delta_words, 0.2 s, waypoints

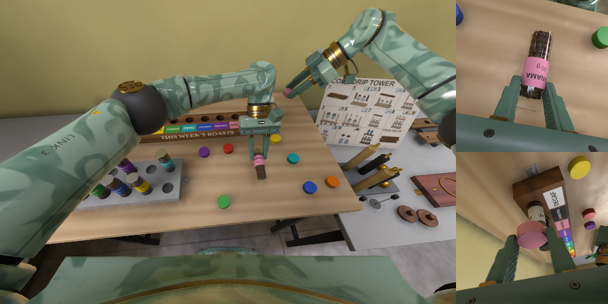R 213 308 456, -60 80 5, -7 0 -100, 36. L 93 397 255, 5 82 -56, -100 1 -7, 29. Base. Head 0 56. Camera 452, 0 83 56, 100 0 0

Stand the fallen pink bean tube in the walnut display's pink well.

R right 0 close 11 L left 6 up 10 away 15 tipaway 6 cw 3 tipright 2 close 9 B500500500
